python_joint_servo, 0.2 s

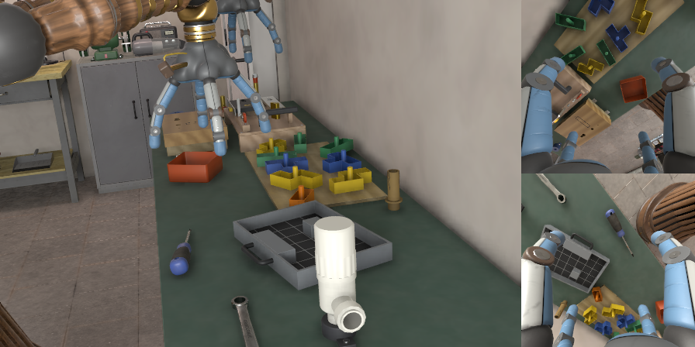R joints 70 96 -80 118 100 -96 -41, 571 -366 248, 0 1 -100, 0 100 1, 195, tips 0 -110 179, 109 0 179, 0 109 179, -109 0 179. L joints 36 105 -84 85 105 -97 141, 744 167 328, 0 1 -100, 0 -100 -1, 195, tips 0 110 179, 110 0 179, 0 -110 179, -110 0 179. Torso joints 308. Base. Camera 419 -1558 551, 19 93 -31, 97 -23 -8
right.servo_j([1.227, 1.680, -1.390, 2.062, 1.752, -1.674, -0.715])
right.gripper.move(0.195)
right.move_thumb(0.000, -0.110, 0.179)
right.move_index(0.109, 0.000, 0.179)
right.move_middle(0.000, 0.109, 0.179)
right.move_ring(-0.109, 0.000, 0.179)
left.servo_j([0.630, 1.837, -1.461, 1.486, 1.825, -1.701, 2.457])
left.gripper.move(0.195)
left.move_thumb(0.000, 0.110, 0.179)
left.move_index(0.110, 0.000, 0.179)
left.move_middle(0.000, -0.110, 0.179)
left.move_ring(-0.110, 0.000, 0.179)
torso.move(0.308)
base.move(0.000, 0.000, 0.000)

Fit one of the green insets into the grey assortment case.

right.servo_j([1.216, 1.682, -1.394, 2.056, 1.751, -1.675, -0.711])
left.servo_j([0.633, 1.832, -1.462, 1.479, 1.824, -1.699, 2.448])
base.move(0.016, 0.008, 0.068)
